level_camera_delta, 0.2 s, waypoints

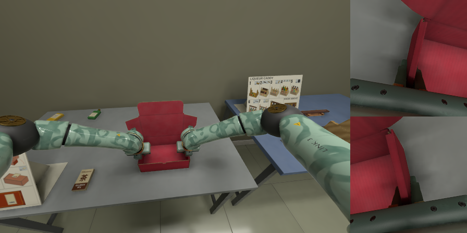R 60 582 381, -4 94 33, 100 1 8, 10. L -179 571 360, -3 94 34, 100 0 10, 9. Base. Camera 603, 0 64 76, 100 0 0

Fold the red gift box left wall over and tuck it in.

R500512501502500500499 L500507502499500501496 B500500500
